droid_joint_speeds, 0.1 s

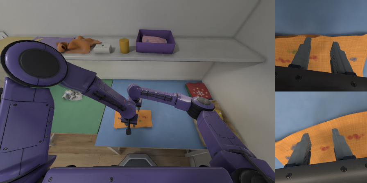R joints 72 15 94 88 -73 -107 -64, 469 19 50, 0 0 -100, -16 -99 0, 44. L joints 131 -1 36 121 -50 -36 82, 353 48 49, 0 0 -100, 16 99 0, 40. Torso joints 709. Base. Head 0 50. Camera 127 0 660, 64 0 -77, 0 -100 0

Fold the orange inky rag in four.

[-0.04, -0.10, -0.01, -0.11, -0.09, 0.05, -0.41, 0.54, -0.07, -0.10, -0.03, -0.17, 0.18, 0.00, 0.19, 0.58, 0.000, 0.000, 0.000, 0.00, 0.00, 0.00]
